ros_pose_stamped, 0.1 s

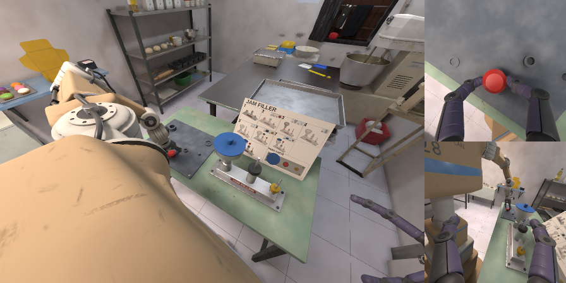R 348 -71 1096, -50 85 -14, 84 52 16, 126, tips 0 -74 146, 0 74 147. L 175 597 819, 16 26 -95, 85 -52 0, 36, tips 0 25 145, 0 -27 146. Base. Head 54 47. Camera 64 66 1438, 41 55 -73, 80 -59 0
right_pose: {position: {x: 0.3481, y: -0.0707, z: 1.0961}, orientation: {x: -0.318, y: -0.684, z: -0.371, w: 0.541}}
right_gripper: {position: 0.1261}
right_thumb: {thumb_x: 0.0000, thumb_y: -0.0744, thumb_z: 0.1461}
right_index: {index_x: 0.0000, index_y: 0.0736, index_z: 0.1467}
left_pose: {position: {x: 0.1750, y: 0.5975, z: 0.8188}, orientation: {x: -0.861, y: -0.484, z: -0.136, w: 0.074}}
left_gripper: {position: 0.0359}
left_thumb: {thumb_x: 0.0000, thumb_y: 0.0253, thumb_z: 0.1449}
left_index: {index_x: 0.0000, index_y: -0.0271, index_z: 0.1458}
base: {forward: 0.0000, left: 0.0000, turn_left: 0.000}
head: {pan: 0.934, tilt: 0.812}

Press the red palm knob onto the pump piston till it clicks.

right_pose: {position: {x: 0.3479, y: -0.0708, z: 1.0961}, orientation: {x: -0.318, y: -0.685, z: -0.372, w: 0.540}}
left_pose: {position: {x: 0.1753, y: 0.5976, z: 0.8211}, orientation: {x: -0.864, y: -0.480, z: -0.134, w: 0.077}}
left_gripper: {position: 0.0210}
left_thumb: {thumb_x: 0.0000, thumb_y: -0.0130, thumb_z: 0.1235}
left_index: {index_x: 0.0000, index_y: 0.0281, index_z: 0.1099}
